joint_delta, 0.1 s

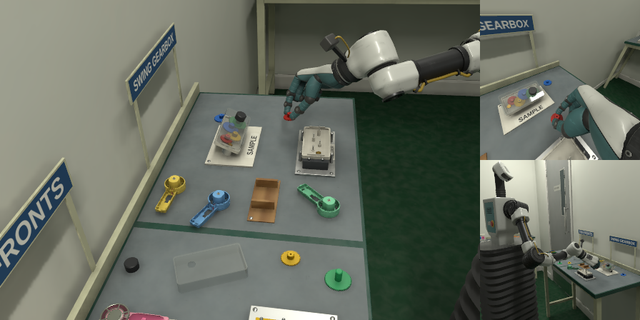R joints -16 37 106 -7 -56 111, 420 -464 74, 55 15 -82, 26 -96 0, 1, tips 15 36 124, 16 59 126, 6 45 63, -10 42 56, -22 42 51. Torso joints 385. Base. Camera 663 372 585, -11 -80 -60, -98 18 -5

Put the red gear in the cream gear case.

R488393573425446450499t501513496i502486495m500500500r500500500l500500500 B500500500
